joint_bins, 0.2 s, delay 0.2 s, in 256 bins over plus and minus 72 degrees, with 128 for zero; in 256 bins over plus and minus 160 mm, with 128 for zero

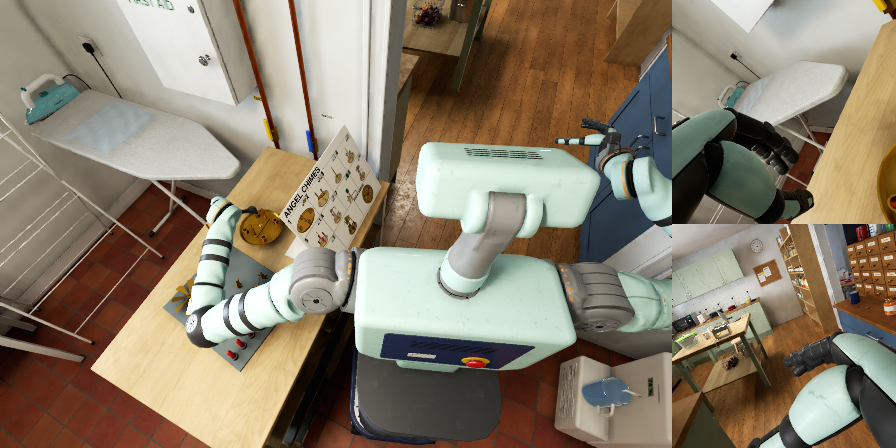R joints -3 84 20 138 -157 65 -64, 436 -323 1301, 71 60 -37, 65 -76 3, 81, tips 13 -10 103, 18 89 104, 3 90 105. L joints -23 57 25 110 47 -72 66, 329 619 1025, 15 17 -97, -73 -65 -22, 24, tips 13 -21 104, 20 -58 105, 6 -58 105. Torso joints 374. Base. Camera -234 143 1871, 54 11 -83, 11 -99 -6

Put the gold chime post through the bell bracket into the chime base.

128 128 128 128 128 128 128 255 128 128 128 128 128 128 128 128 128 123 133 137 125 144 116 133 76 128 128 128 128 128 128 128 128 128 128 128 128 128
